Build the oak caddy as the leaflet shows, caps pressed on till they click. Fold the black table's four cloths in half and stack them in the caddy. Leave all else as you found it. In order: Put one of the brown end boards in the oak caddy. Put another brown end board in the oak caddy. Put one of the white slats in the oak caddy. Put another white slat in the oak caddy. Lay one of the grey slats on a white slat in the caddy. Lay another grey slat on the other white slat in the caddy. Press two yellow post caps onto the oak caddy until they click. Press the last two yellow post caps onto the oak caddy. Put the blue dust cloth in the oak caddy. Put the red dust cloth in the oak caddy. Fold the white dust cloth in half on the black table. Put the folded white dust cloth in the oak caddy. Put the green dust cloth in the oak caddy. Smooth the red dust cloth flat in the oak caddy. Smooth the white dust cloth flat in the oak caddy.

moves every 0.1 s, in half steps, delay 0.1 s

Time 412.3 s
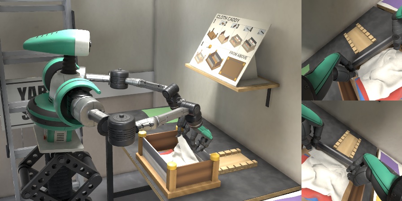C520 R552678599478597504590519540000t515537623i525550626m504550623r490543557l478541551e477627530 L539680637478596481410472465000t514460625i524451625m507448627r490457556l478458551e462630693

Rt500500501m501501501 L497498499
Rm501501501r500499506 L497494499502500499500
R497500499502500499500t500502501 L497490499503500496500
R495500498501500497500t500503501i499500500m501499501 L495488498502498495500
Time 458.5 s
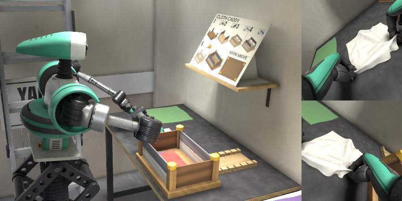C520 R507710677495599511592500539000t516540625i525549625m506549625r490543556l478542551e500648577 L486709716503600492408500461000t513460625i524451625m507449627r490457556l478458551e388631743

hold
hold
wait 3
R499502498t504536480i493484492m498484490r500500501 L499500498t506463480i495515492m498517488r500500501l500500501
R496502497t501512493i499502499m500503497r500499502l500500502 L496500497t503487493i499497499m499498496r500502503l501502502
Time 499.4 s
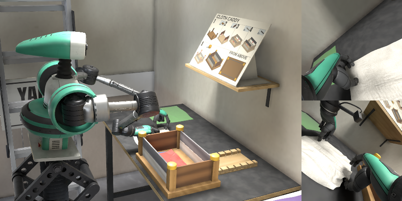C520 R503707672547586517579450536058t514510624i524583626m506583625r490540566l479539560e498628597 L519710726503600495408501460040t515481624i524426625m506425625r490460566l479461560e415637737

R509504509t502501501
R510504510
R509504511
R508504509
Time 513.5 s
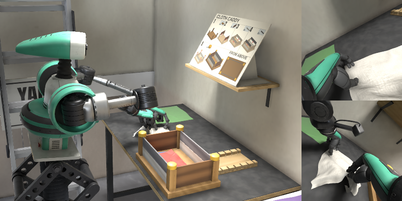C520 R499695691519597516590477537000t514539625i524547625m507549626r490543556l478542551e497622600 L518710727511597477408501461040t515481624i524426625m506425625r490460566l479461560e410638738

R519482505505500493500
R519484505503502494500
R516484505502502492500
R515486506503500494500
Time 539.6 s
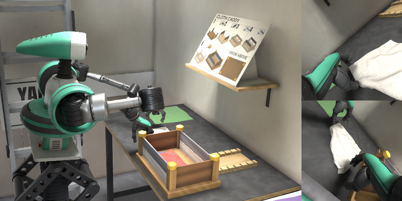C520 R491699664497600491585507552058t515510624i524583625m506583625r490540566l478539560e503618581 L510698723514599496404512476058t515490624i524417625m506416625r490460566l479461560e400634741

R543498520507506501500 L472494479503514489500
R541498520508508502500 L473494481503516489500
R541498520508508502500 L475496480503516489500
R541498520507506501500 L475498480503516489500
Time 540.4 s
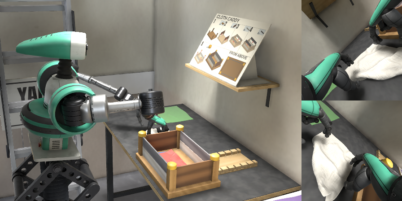C520 R510699673494600502590504544058t515510624i524583625m506583625r490540566l478539560e503621581 L500697714530595496405530499058t515490624i524417625m506416625r490460566l479461560e385634742

R543514515503504496500 L488510479499514487500
R542516513503506496500 L488512479499514487500
R537522514503506496500 L489514476499514487500
R534528511 L492516477500514488500
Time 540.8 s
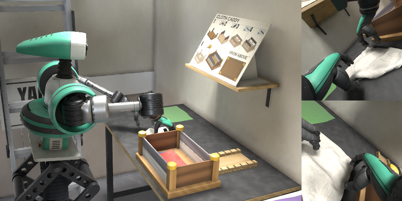C520 R519702677496600504591502541058t515510624i524583625m506583625r490540566l478539560e502624584 L497699709539592494409539510058t515490624i524417625m506416625r490460566l479461560e382636742

R523530508501502497500 L495520480500512491500
R509528504 L500522484501508493500
R503522501501500497500 L503520489
R500514500501500497500 L504514495
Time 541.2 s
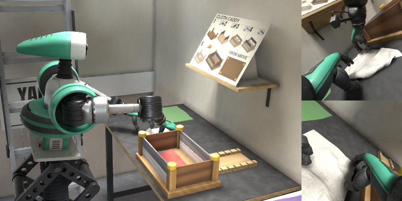C520 R525709679497600505592501539058t515510624i524583625m506583625r490540566l478539560e502628587 L497703705545589491413546518058t515490624i524417625m506416625r490460566l479461560e381640741

R500506500 L502506499
hold
hold
hold
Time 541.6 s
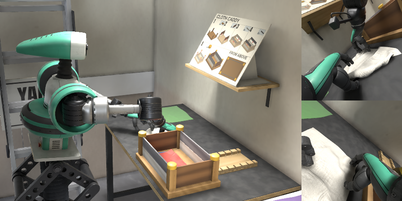C520 R525711679499600505592499539058t515510624i524583625m506583625r490540566l478539560e501629588 L497705704545589490413546518058t515490624i524417625m506416625r490460566l479461560e381642741

hold
hold
R499496498 L499500498
hold
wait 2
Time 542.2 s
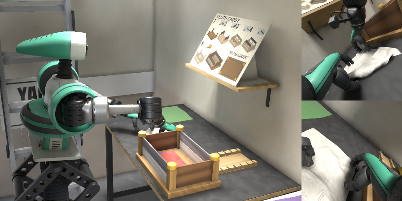C520 R525710679499600505592499539058t515510624i524583625m506583625r490540566l478539560e501629587 L497705704545589491413546518058t515490624i524417625m506416625r490460566l479461560e381642741

R500500500 L503498498
R500502500 L507498496
R500504500 L509500495
R500504500 L510500494
L512498493499500498500e514500501
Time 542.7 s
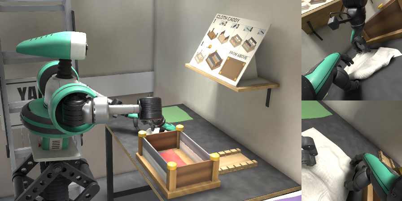C520 R525711679499600505592499539058t515510624i524583625m506583625r490540566l478539560e501629588 L498705703545589490413546518058t515490624i524417625m506416625r490460566l479461560e383642741

R499502498 L513498490
L515498489
R500500500 L515498489
L515498489
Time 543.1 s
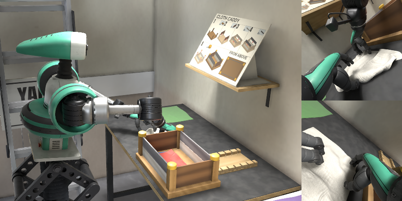C520 R525711679499600505592499539058t515510624i524583625m506583625r490540566l478539560e501630587 L501705701546588490413547518058t515490624i524417625m506416625r490460566l479461560e386643741

L516498491
Rm500501500 L514498492
L513498490
L515498489
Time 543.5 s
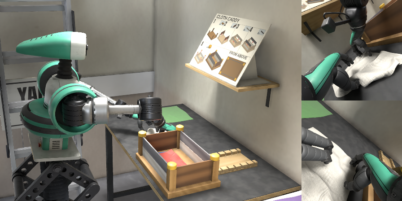C520 R525711679499600505592499539058t515510624i524583625m506583625r490540566l478539560e501630588 L505704699546588490413547518058t515490624i524417625m506416625r490460566l479461560e389644741

L516498491
L514500492
L510500494
L507498496
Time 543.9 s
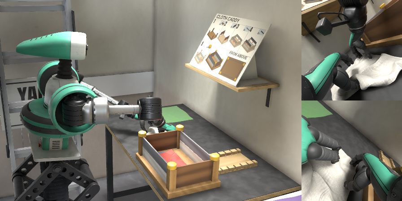C520 R525711679499600505592499539058t515510624i524583625m506583625r490540566l478539560e501630588 L508704697546588490413547518058t515490624i524417625m506416625r490460566l479461560e393645740

L503498496
L501500497
hold
hold
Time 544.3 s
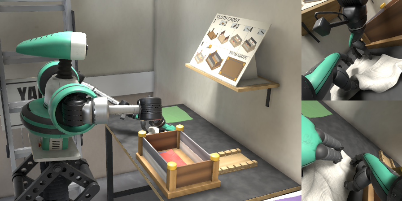C520 R525711679499600505592499539058t515510624i524583625m506584625r490540566l478539560e501630588 L509704697546588490413547518058t515490624i524417625m506416625r490460566l479461560e394645740

L505500502
L510500501
L511498499t500500501
L509500500502500499500
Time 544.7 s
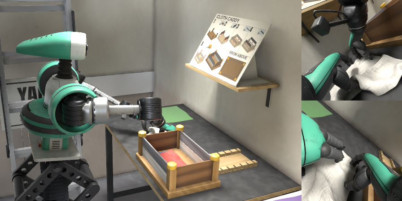C520 R525711679499600505592499539058t515510624i524583625m506584625r490540566l478539560e501630588 L510704697546588490413547518058t515490624i524417625m506416625r490460566l479461560e395645740

hold
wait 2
L500498500t500500499
L500500500
R500500500 L500506500
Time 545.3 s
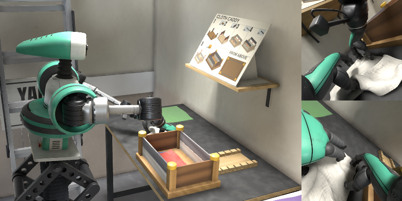C520 R525711679499600505592499539058t515510624i524583625m506584625r490540566l478539560e501630588 L511704697546588491414547518057t515489625i524417625m506416625r490460566l479461560e396645740

R500502500 L499510498
L499508498
L502506499t499502500
L503504501
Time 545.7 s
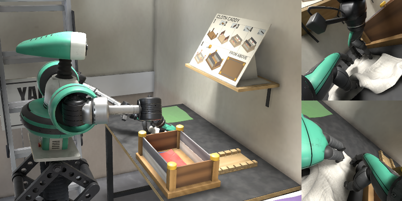C520 R525711679499600505592499539058t515510624i524583625m506583625r490540566l478539560e501630588 L511706697546588491414547518057t515488624i524417625m506416625r490460566l479461560e396646739

R500502500
hold
Lt499502501
hold
R500504500 L499502503t499503501
R500502500 L496504505t499503500
Rm500500501 L494504506
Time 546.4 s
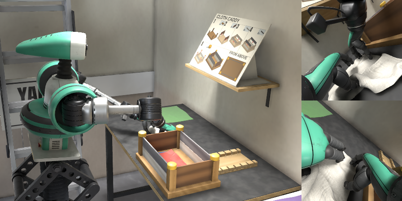C520 R525712679499600505592499539058t515510624i524583625m506583625r490540566l478539560e501630588 L511705697546588491414547518057t515488625i524417625m506416625r490460566l479461560e396646739

L491506508
L488506511t499505500
L486506512t499506500
L484506513t498507499
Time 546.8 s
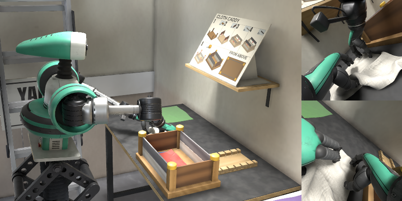C520 R525711679499600505592499539058t515510624i524583625m506583626r490540566l478539560e501630588 L509706698546588490414547518055t516487625i524417625m506416625r490460566l479461560e394646740

L484508513t498507499
L486508512t498508499
L484508513t498509500
R500502500m500500499 L484510513t498510500
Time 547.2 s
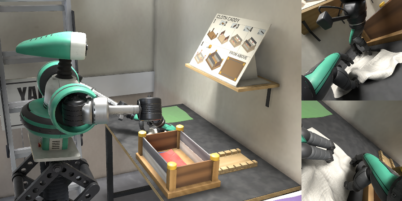C520 R525711679499600505592499539058t515510624i524583625m506583626r490540566l478539560e501630588 L506706700546588490414547518055t515486624i524417625m506416625r490460566l479461560e390646740

L484510513t498511500
L483510514t498513500
Rm500499500 L483510514t498514500
L483512514500500500500t497515500
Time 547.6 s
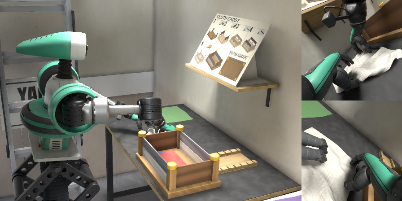C520 R524712679499600505592499539058t515510624i524583625m506584625r490540566l478539560e501630588 L503707702546588490414547518052t516484624i524417625m506416625r490460566l479461560e387645740

Rm500499501 L481512515t497517500
L482512517t497519500
R500502500 L482514517t496522500
L480514518t496524499
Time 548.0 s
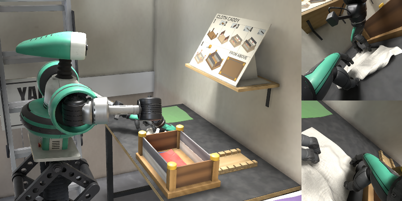C520 R525711679499600505592499539058t515510624i524583625m507584625r490540566l478539560e501630588 L500707704547588490414548518050t517482624i524417625m506416625r490460566l479461560e384645740

L480516518t495526499
L480516518t494528498
Rm499499500 L479516516t493529498
L478518519t493531497
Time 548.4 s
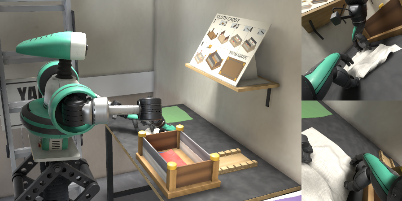C520 R525711679499600505592499539058t515510624i524583625m507584625r490540566l478539560e501630588 L497707706547588490414548518049t518481624i524417625m506416625r490460566l479461560e381644740

L478518519t493532497
L478518519t492533496
L478520519
L479520521t493531497
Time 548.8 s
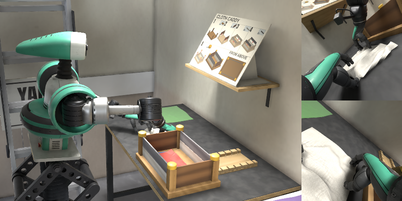C520 R525711679499600505592499539058t515510624i524583625m506583625r490540566l478539560e501630588 L494707708547588490414548518050t517482624i524417625m506416625r490460566l479461560e377643740

L481520520t493528497
L484518516t493526497
L487518514t493524498
L491516512501500502500t494522499
